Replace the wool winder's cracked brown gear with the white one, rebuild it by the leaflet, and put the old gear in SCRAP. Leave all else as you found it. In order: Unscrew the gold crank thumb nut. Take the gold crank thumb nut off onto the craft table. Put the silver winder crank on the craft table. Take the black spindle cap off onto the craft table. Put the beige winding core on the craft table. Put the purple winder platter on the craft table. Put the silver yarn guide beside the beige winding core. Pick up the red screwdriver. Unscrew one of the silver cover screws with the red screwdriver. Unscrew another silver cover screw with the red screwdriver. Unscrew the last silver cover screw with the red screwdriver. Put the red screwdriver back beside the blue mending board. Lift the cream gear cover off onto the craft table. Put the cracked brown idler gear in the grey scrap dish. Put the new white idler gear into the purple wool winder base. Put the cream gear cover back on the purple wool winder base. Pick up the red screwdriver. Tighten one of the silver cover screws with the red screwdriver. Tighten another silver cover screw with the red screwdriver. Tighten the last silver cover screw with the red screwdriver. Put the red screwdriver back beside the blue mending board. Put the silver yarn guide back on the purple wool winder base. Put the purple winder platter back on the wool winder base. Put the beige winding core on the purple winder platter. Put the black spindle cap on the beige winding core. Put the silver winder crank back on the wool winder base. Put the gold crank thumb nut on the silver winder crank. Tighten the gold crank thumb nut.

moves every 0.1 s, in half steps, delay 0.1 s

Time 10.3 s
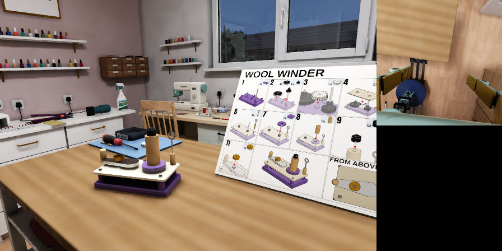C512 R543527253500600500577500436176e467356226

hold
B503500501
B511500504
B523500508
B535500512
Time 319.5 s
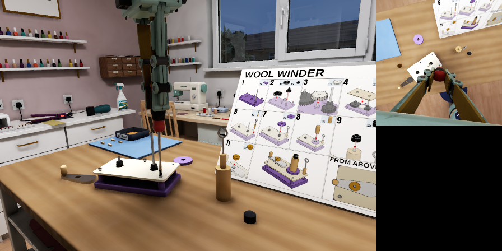C512 R483512375500600500543500410031e447336310

R500504498500584500500
R500504498500584502500
R500504498500582502500
R500504498500562502500
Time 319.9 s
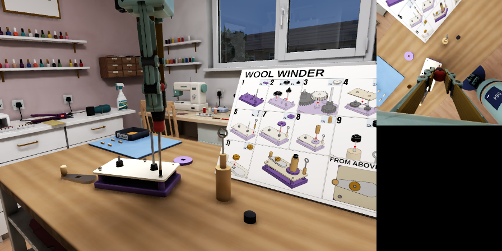C512 R483513375501600500484501401031e447336310

R500504498500530502500
hold
hold
R500504500498506500500
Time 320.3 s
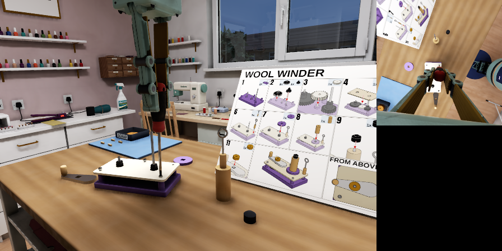C512 R483513374500600500458500409031e447336310

R500504500500528500500
R500504498500554500500
R500504498500566500500
R500504498500564500500
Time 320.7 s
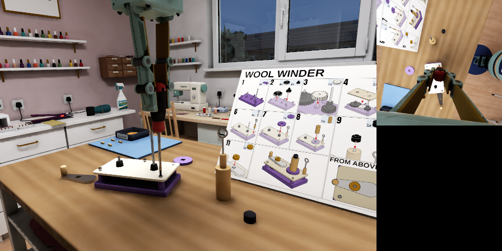C512 R483513374500600500441500419031e447336310

R500504500500542502500
hold
hold
R498504500500530500500
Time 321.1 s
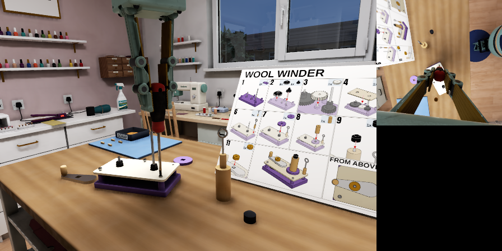C512 R483513374500600500420500440031e447336309

R498504500500556500500
R498504498500568500500
R500504500500566502500
R500504500500544502500
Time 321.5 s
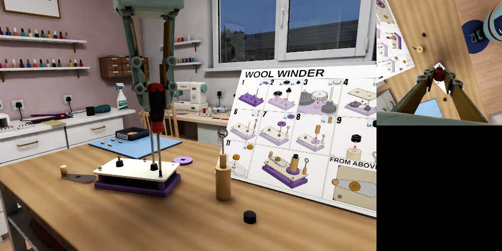C512 R482513374501600500406501466031e447335309

R500504500
hold
hold
R500500500
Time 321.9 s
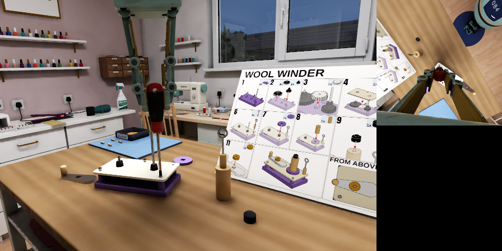C512 R482513374500600500401500483031e447335309

R500498500500500500500
R500496500500470500500
R502496502500436500500
R502498502500418502500
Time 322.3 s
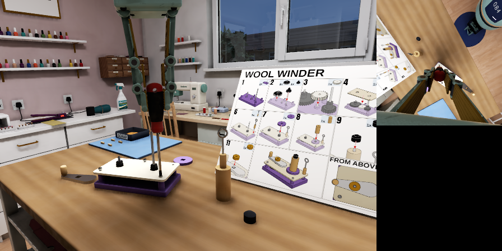C512 R482512374500600500403501475031e447335309

R502500502500416500500
R502500502500416500500
R502500502500418500500
R502500502500418500500
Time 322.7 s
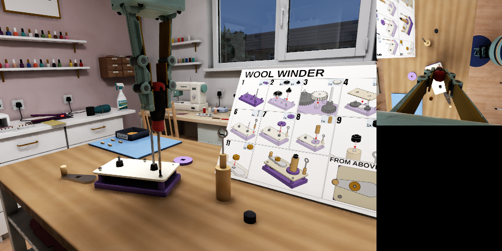C512 R482512374500600500435500424031e447335309

R500500502500416500500
R500498502500416500500
R500500502500416500500
R498498502500418500500
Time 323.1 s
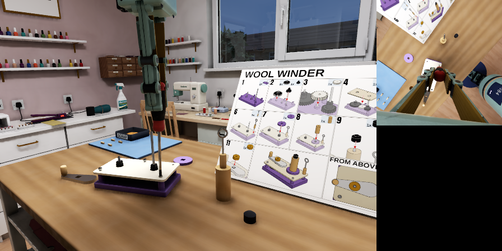C512 R483512375500600500492500400031e447336310

R498492502500440500500
R496484502500468500500
R490482503500466500500
R480486505500444500500
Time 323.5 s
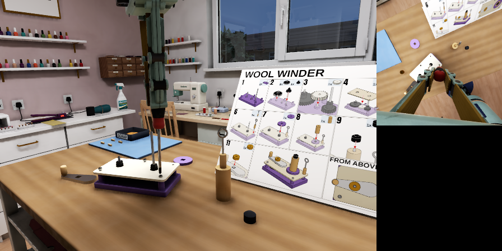C512 R482510375500600500535500406031e447335309

R474490507500428500500
R472494508500424500500
R472494508500422500500
R472496508500422502500
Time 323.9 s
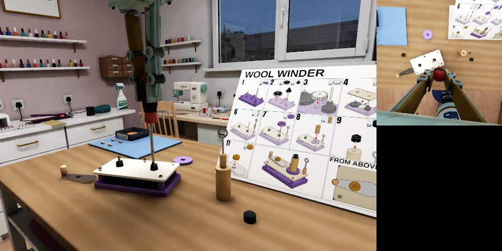C512 R478508377501600500574500433031e443334308

R472496508500422502500
R474496507500422502500
R472496508500422502500
R473498510500424500500
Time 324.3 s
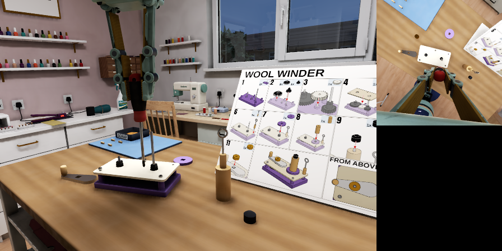C512 R472507378500600500599500485031e440333308

R474498507500422500500
R472498508500422502500
R474498507500422502500
R475500509500424502500
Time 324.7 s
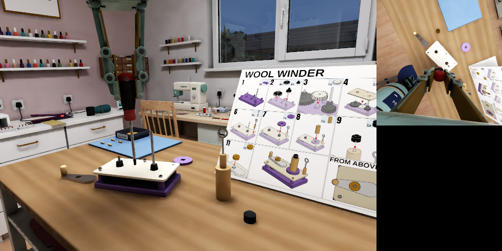C512 R466507380501600500591500542031e437333308

R472498508500422502500
R472500508500422502500
R472500508500422502500
R472500508500422502500
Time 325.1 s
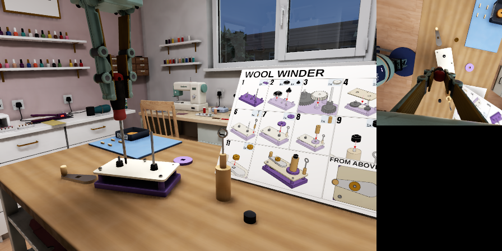C512 R460507382500600500553500585031e435333309

R472500508502422502500
R474500507502422502500
R474500507500424500500
R472500508500424500500
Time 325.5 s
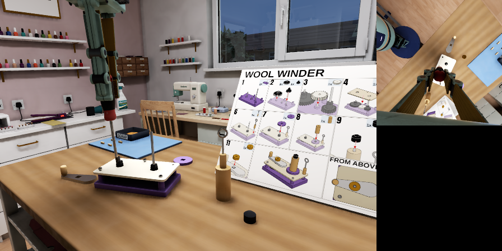C512 R455507383500600500498500600031e432333310

R472502508500422502500
R472502508500422502500
R475502509500422502500
R474502507500424502500
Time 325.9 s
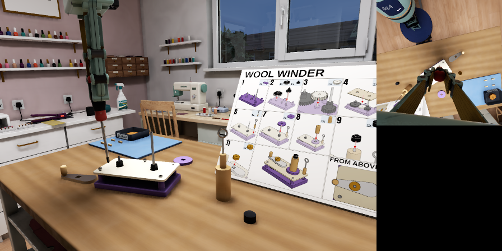C512 R449507385500600500444500583031e430333311

R478506507502434502500
R482506505502450502500
R490504503500472502500
hold
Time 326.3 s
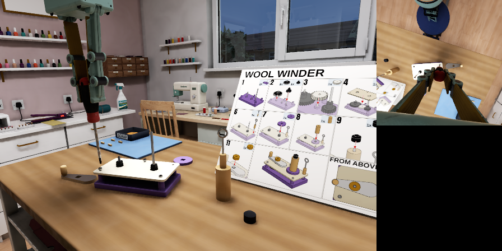C512 R444508386500600500412500547031e428334312

R500500500500498500500
hold
hold
hold
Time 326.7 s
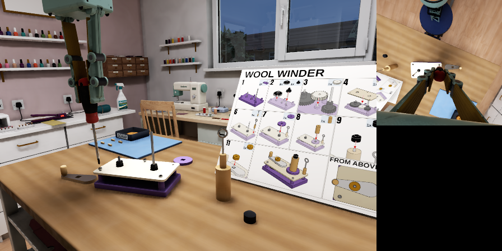C512 R444509386500600500410500543031e428334312

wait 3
R500508500
R500516500
R500518500
R500514498
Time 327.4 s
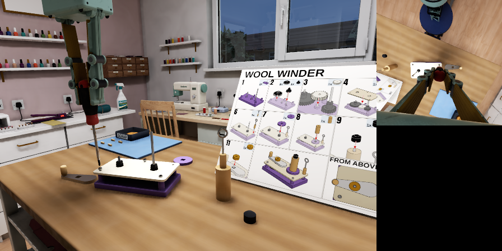C512 R444510386500600500410500543031e428334314

hold
hold
hold
R500506500500532500500
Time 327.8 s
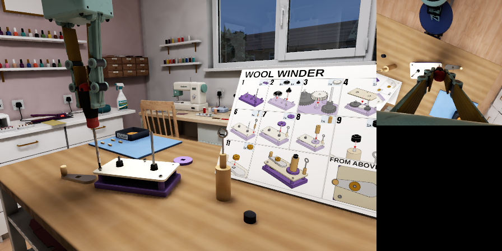C512 R444511386500600500410500543031e428335314

R498506500500566500500
R498506500500582500500
R498506502500584500500
R498506502500584500500
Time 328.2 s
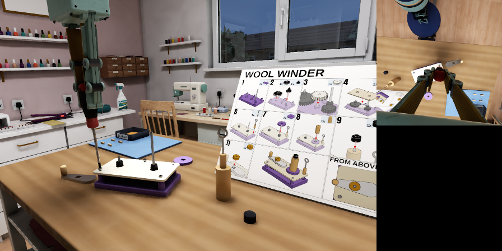C512 R443512386500600500432500573031e428335315

R498506502500584500500
R498506502500584500500
R500506500500586500500
R500506502500586500500
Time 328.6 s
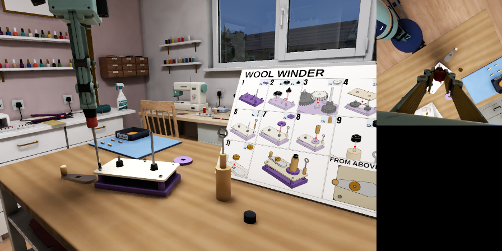C512 R443511387500600500487500599031e428335315

R500506502500584500500
R500504502500584500500
R500504500500584500500
R500504500500584500500
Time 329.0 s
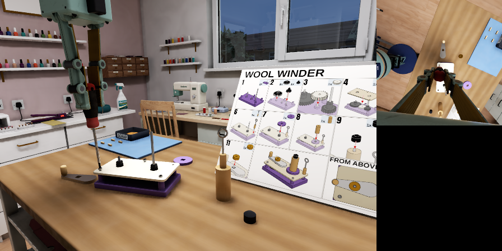C512 R443512387500600500547500588031e428335315

R500504502500586500500
R502504502498586500500
R502504502500584500500
R502504500500584500500
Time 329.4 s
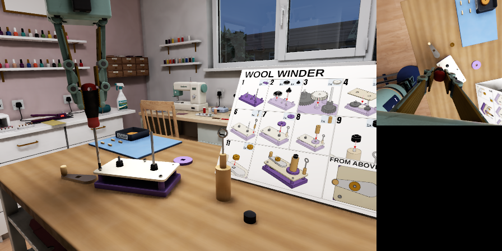C512 R443512388500600500590500544031e428335316

R502504500500584500500
R502504500500584500500
R502504500500586500500
R502504500500586500500
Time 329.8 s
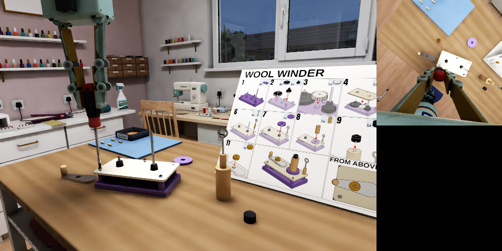C512 R444512388500600500599500484031e428335315

R502504500498584500500
R502504498500584500500
R502504498500584500500
R502504498500584500500
